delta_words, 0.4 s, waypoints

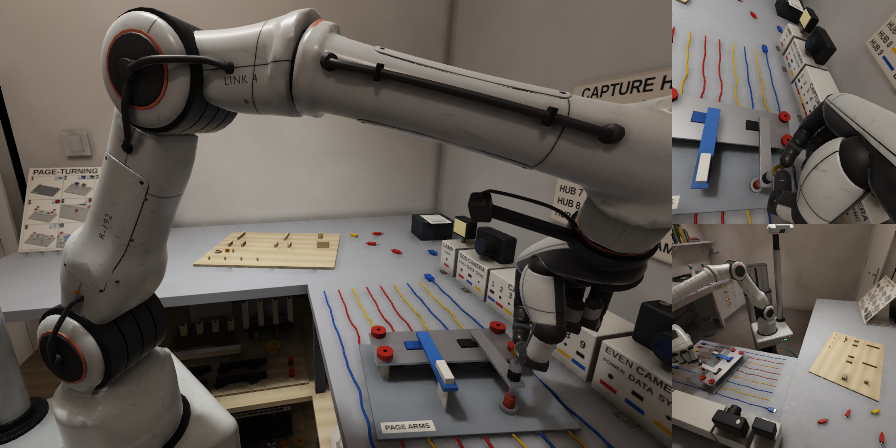R 245 282 363, -9 100 -1, 40 5 92, 0, tips 24 52 155, 26 79 156, 9 63 93, -14 59 82, -31 57 75. Base. Camera 380, 0 27 96, 100 0 0

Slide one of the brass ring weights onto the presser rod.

R down 15 open 1t500503498i500497498m500500500r500501499l500501500 B500500500
